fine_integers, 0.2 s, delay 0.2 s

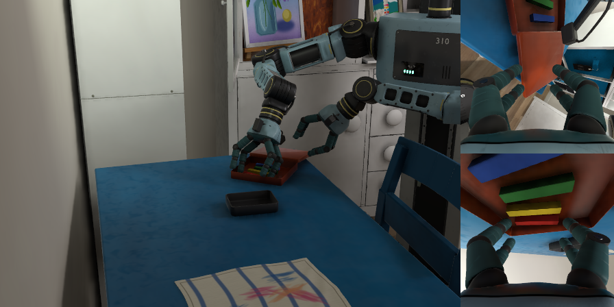R 583 -290 28, 57 -4 -82, 7 100 1, 77, tips 18 -46 131, 19 47 131, -19 46 131, -19 -47 131. L 385 -236 55, 22 -68 -70, 2 -71 70, 45, tips 19 31 131, 19 -30 131, -19 -30 131, -19 30 131. Camera 1789 467 570, -78 -53 -33, -56 83 -2
58257,-28988,2824,942,25321,-214,7671,1848,-4621,13089,1857,4670,13081,-1857,4626,13120,-1857,-4673,13110,38455,-23558,5541,23581,1321,2453,4469,1857,3056,13130,1857,-3034,13085,-1857,-2988,13065,-1857,3023,13113

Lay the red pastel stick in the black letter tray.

58255,-28987,2784,939,25313,-223,6300,1848,-3895,13092,1857,3659,13084,-1857,3735,13122,-1857,-3776,13113,38448,-23558,5548,23581,1320,2452,4505,1857,3077,13133,1857,-3079,13162,-1857,-3024,13069,-1857,3059,13118
